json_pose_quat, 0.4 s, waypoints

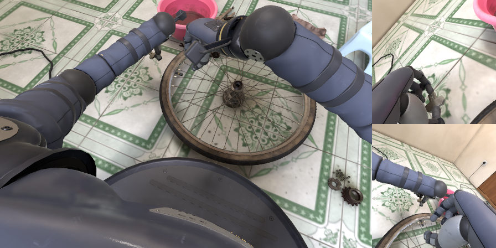R 449 161 341, 6 26 -96, 62 75 24, 9, tips 15 29 125, 15 64 125, 6 44 74, -10 40 66, -21 39 60. L 623 399 108, 1 -1 -100, -30 -95 0, 14, tips 17 -27 107, 17 -66 108, 6 -45 65, -10 -42 58, -22 -41 52. Camera 109 26 701, 43 19 -88, 40 -92 0
{"right": {"position": [0.449, 0.161, 0.341], "rotation": [0.017, -0.329, -0.934, -0.136], "gripper": 0.009, "thumb": [0.015, 0.029, 0.125], "index": [0.015, 0.064, 0.125], "middle": [0.006, 0.044, 0.074], "ring": [-0.010, 0.040, 0.066], "little": [-0.021, 0.039, 0.060]}, "left": {"position": [0.623, 0.399, 0.108], "rotation": [0.002, 0.988, -0.154, 0.003], "gripper": 0.014, "thumb": [0.017, -0.027, 0.107], "index": [0.017, -0.066, 0.108], "middle": [0.006, -0.045, 0.065], "ring": [-0.010, -0.042, 0.058], "little": [-0.022, -0.041, 0.052]}}

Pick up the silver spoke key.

{"right": {"thumb": [0.015, 0.030, 0.125], "index": [0.015, 0.065, 0.126]}, "left": {"position": [0.593, 0.360, 0.173], "rotation": [0.099, 0.961, -0.253, 0.039], "gripper": 0.000, "thumb": [0.017, -0.028, 0.105], "index": [0.018, -0.061, 0.106], "ring": [-0.011, -0.042, 0.058]}}
